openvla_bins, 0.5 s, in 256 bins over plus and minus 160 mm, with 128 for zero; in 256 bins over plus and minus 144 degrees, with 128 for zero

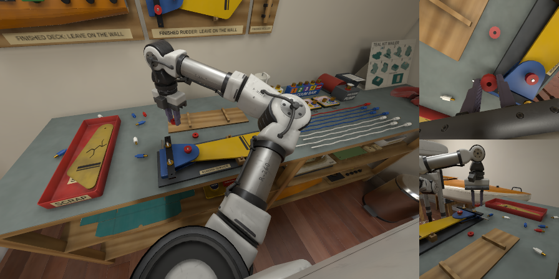R -137 -74 553, 0 70 71, 84 39 -38, 27. Base. Camera 474, 0 -71 -71

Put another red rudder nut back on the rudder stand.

116 150 101 128 94 94 0 128 128 128
